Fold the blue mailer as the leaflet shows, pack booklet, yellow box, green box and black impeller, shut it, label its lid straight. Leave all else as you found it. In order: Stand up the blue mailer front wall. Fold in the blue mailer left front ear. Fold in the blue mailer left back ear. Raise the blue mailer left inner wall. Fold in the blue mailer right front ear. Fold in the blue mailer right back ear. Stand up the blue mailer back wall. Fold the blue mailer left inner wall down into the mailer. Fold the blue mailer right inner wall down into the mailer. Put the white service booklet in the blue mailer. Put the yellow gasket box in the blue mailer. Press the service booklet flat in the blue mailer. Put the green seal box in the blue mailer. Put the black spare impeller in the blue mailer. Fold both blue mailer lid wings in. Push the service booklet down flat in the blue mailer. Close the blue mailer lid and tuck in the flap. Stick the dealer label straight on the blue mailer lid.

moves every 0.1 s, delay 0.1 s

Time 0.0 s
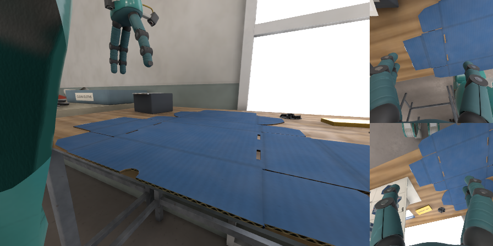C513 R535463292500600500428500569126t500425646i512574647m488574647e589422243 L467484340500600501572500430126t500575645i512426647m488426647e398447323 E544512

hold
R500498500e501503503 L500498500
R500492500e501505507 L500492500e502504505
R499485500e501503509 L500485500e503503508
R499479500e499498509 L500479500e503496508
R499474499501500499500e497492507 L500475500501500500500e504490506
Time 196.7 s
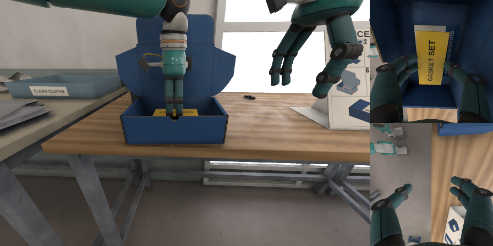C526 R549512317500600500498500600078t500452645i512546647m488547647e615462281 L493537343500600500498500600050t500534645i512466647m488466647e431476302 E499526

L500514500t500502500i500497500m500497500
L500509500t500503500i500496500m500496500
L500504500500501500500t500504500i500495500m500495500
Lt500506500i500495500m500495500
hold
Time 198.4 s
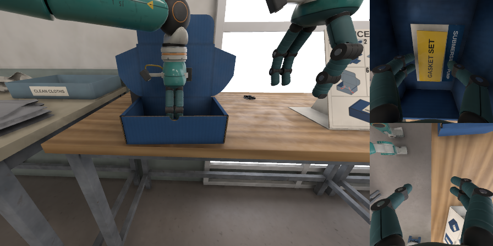C526 R549512317500600500498500600078t500452645i512546647m488547647e615462281 L493537343500600500498500600065t500542645i512459647m488459647e431474302 E499526

L492459498500497500500
L479466495500493500500
L466478490500488500500t500502500i500498500m500498500
L454489487500484500500
L446495485499481500500
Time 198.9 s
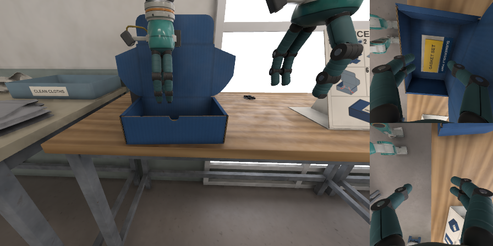C526 R549512317500600500498500600078t500452645i512546647m488547647e615462281 L481520340500600501485499599067t500543645i512458647m488458647e415466299 E499526

L443496484499480500500
L442496484499479500500
L442496484499479500500e453491471
L442496485499480501500e458489469
L444497485499481501500
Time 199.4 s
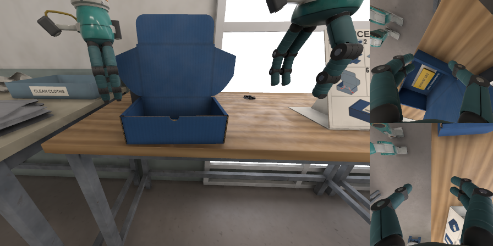C526 R549512317500600500498500600078t500452645i512546647m488547647e615461281 L450517332500600500449500586069t500543645i512457647m488457647e389463284 E499526

L444497484500480500500t500502500i500498500m500498500
L444497484500480500500
L444495485499481500500
L444496485499481500500
L444496485500480500500
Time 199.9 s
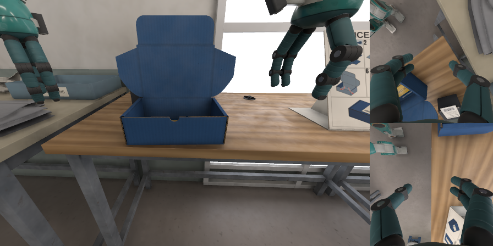C526 R549513317500600500498500600078t500452645i512546647m488547647e615462281 L419516323500600500421500562072t500545645i512456647m488456647e371457263 E499526

L443496485500480501500
L441496484500480501500
L442497485500479500500
L443497485500480500500t500502500i500498500m500498500
L443496485499480500500
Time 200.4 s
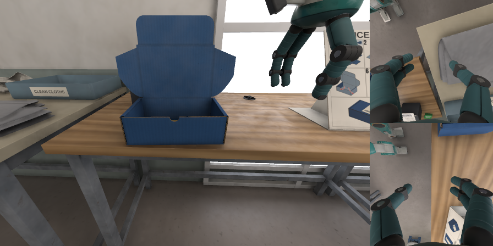C526 R549513317500600500498500600078t500452645i512546647m488547647e615462281 L388514315500600500404500527072t500545645i512456647m488456647e364449242 E499526

L443496485500480500500
L442496484500480501500
L442496484500480501500
L445496485500480501500
L449497486500482501500
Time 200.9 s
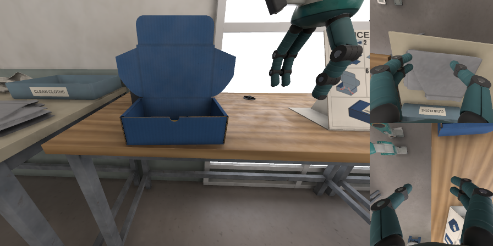C526 R549513317500600500498500600078t500452645i512546647m488547647e615462281 L357512306500600500401500490075t500547645i512454647m488454647e363444232 E499526

L462498490500487500500
L476499494500492500500
L489499497
L497500499500499501500
hold
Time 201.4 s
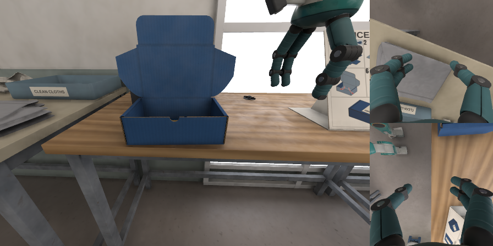C526 R550513317500600500498500600078t500452645i512546647m488547647e615462281 L342511302500600500404501472075t500547645i512454647m488454647e363443231 E499526

hold
hold
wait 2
L501500501
hold
hold
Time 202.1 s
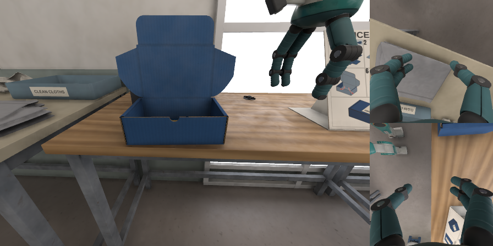C526 R549513317500600500498500600078t500452645i512546647m488547647e615462281 L342511302500600500404500472075t500547645i512454647m488454647e363443231 E499526

hold
B501500497
B505502489
L500500500 B511505477
B517508465
B522510454
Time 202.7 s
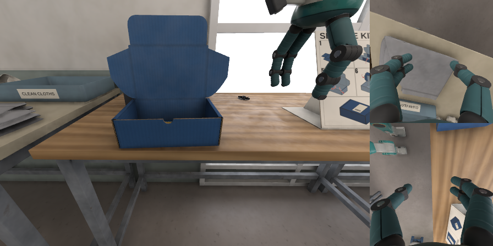C526 R549513317500600500498500600078t500452645i512546647m488547647e615462282 L342511302500600501404500472075t500547645i512454647m488454647e363443231 E499526

B527512445
B531513437
B533514431
B535514426
B537515423
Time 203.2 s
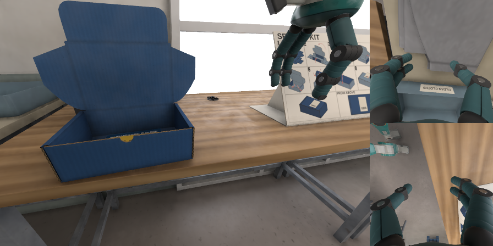C526 R550513317500600500498500600078t500452645i512546647m488547647e615462281 L342511302500600500404500472075t500547645i512454647m488454647e363443231 E499526

B538515422
B536515425
B534514428
L501499499500500500500 B532513432
B529512440
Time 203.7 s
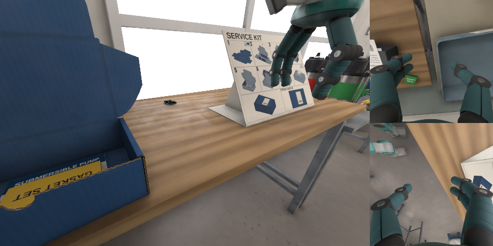C526 R550513317500600500498500600078t500452645i512546647m488547647e615462281 L342511302500600500404500472075t500547645i512454647m488454647e363444231 E499526

B525511449
B519509459
B514506469
B509504481
hold
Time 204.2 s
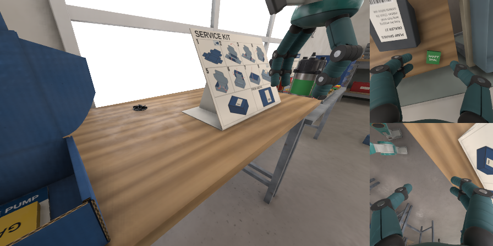C526 R549513317500600500498500600078t500452645i512546647m488547647e615462281 L342511302500600500404500472075t500547645i512454647m488454647e363444231 E499526

hold
hold
hold
hold
hold
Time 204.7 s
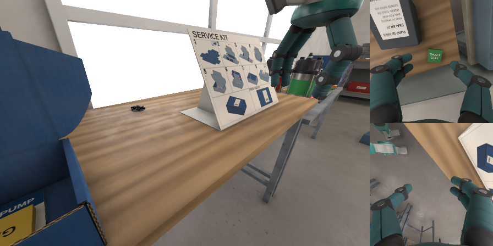C526 R549513317500600500498500600078t500452645i512546647m488547647e615462281 L342511302500600500404500472075t500547645i512454647m488454647e363443231 E499526

hold
L500501500
L498506502
L495514506500501500500
L491526510500503500500
L488535513500503500500
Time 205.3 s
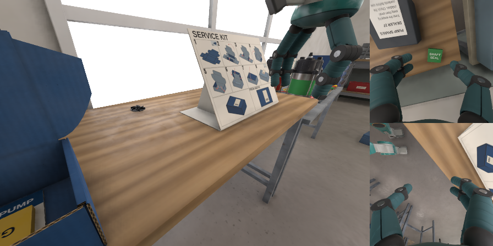C526 R549513317500600500498500600078t500452645i512546647m488547647e615462281 L341515304500600500404500473075t500547645i512454647m488454647e363447234 E499526

L488540513500503500500
L490540511
L493538508
L496534505
L498527502
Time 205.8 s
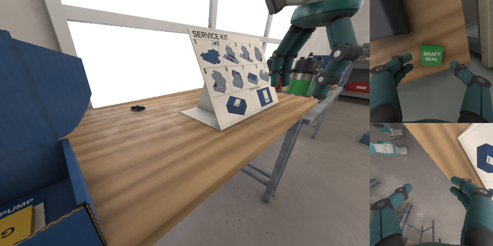C526 R549513317500600500498500600078t500452645i512546647m488547647e615462281 L336536310501600500403500477075t500547645i512454647m488454647e363458244 E499526

L499520500
L500513500
L500508500
L500504500
hold
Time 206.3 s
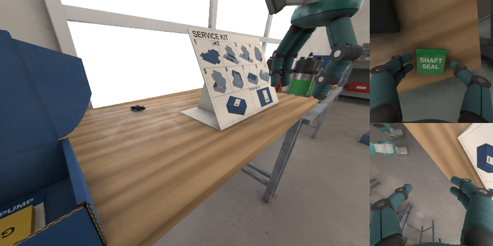C526 R549513317500600500498500600078t500452645i512546647m488547647e615462281 L335545310500600500403500477075t500547645i512454647m488454647e363462245 E499526

hold
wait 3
L500501500
hold
L500502500t500498500i500501500m500501500
Lt500494500i500504500m500504500
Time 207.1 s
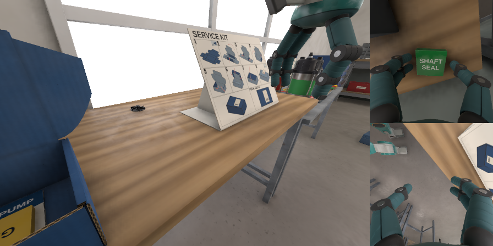C526 R549513317500600500498500600078t500452645i512546647m488547647e615462281 L335545310500600500403500477075t500547645i512454647m488454647e363462245 E499526

L500502500t500498500i500501500m500501500
Lt500495500i500504500m500504500
Lt500493500i500506500m500507500
L500502500i500507500
Lt500493499i500507499m500508499
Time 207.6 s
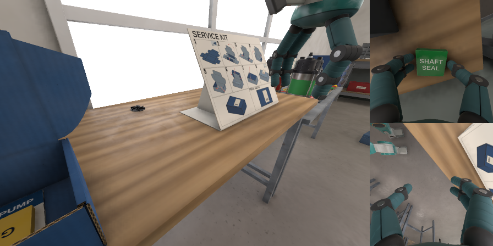C526 R549513317500600500498500600078t500452645i512546647m488547647e615462281 L336545310501600500403501477062t500538646i512459647m488459647e363462245 E499526

Lt500503500i500501500m500501500
L499501500t500502500i500501500m500502500
Lt500503501
L500501500t500495500i500505500m500505500
Lt500495500
Lt500495500i500505500m500505500
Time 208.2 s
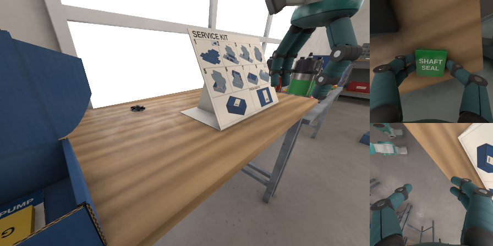C526 R549513317500600500498500600078t500452645i512546647m488547647e615462281 L335545310500600500403500477057t500537646i512463646m488463646e363462245 E499526

Lt500500499i500500501m500501500
Lt500496499i500502500m500502500
Lt500493499i500505500m500505500
Lt500491499i500506499m500506499
Li500507499
Lm500507499
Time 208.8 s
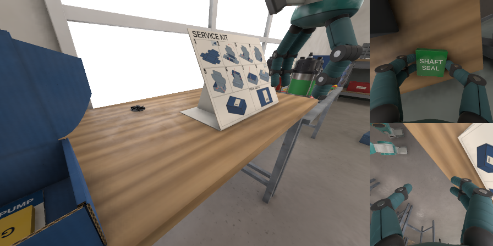C526 R549513317500600500498500600078t500452645i512546647m488547647e615462281 L336545310501600500403501477053t500535645i512464646m488464646e363462245 E499526

Li500507499
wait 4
R506498496500503500500 L499498500
R514496491500506500500 L499494500
R527491483500511500500 L500485500
R538488477500515500500 L501477500
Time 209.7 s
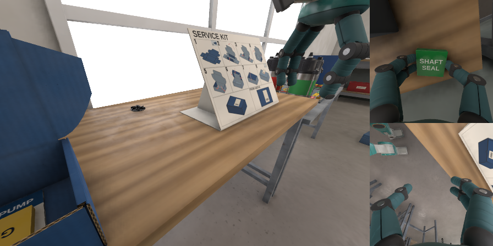C526 R554512314500600500504500600078t500452645i512546647m488547647e620459275 L335544310500600500403500477053t500535645i512465646m488464646e363461244 E499526

R544486472500518500500 L501468499
R546486471500519500500 L500463497
R547485471500520500500 L500460493
R547485470499520500500 L500460489
R547485470499520500500 L500459486
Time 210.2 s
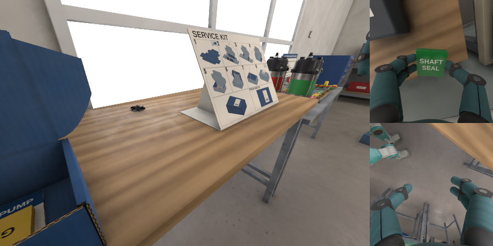C526 R578504299500600501538499592078t500452645i512546647m488547647e634445244 L336525308500600500403500477053t500535645i512465646m488464646e362451238 E499526

R546485471500519500500 L501460485
R545486472500518500500 L501462485
R541487474499517500500e491479447 L500465486
R531490481499513500500e493489464 L500474490
R519494489500508500500 L500485494
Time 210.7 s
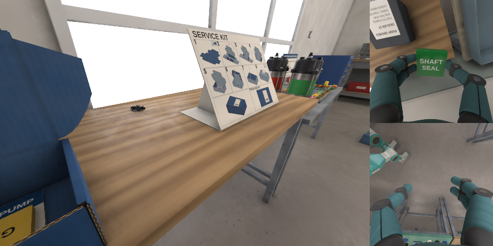C526 R602496285500600500567500574078t500452645i512546647m488547647e631432215 L336504300500600500403500477053t500535645i512465646m488464646e363442230 E499526

R509497495 L500493497
hold
R500500500
hold
hold
B500500505
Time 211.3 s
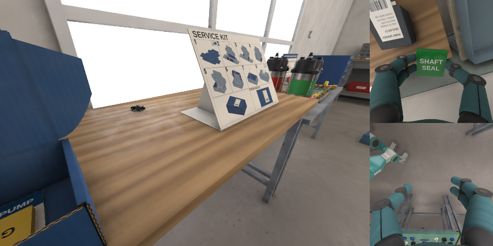C526 R605495282500600500570500571078t500452645i512546647m488547647e630431212 L336502299500600500403500477053t500535645i512465646m488464646e363442229 E499526

B500501513
B500502523
B500503532
B499504541
B499504549
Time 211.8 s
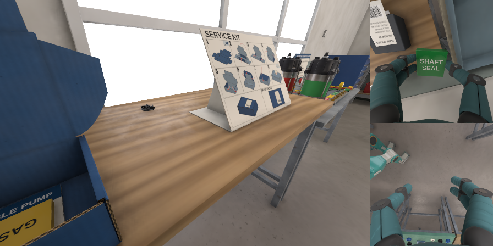C526 R605495283500600500570500571078t500452645i512546647m488547647e630431214 L336502299500600500403500477053t500535645i512465646m488464646e363442227 E499526

B499505556
B500506563
B500506568
B499506573
R500500500500501500500 B499507577
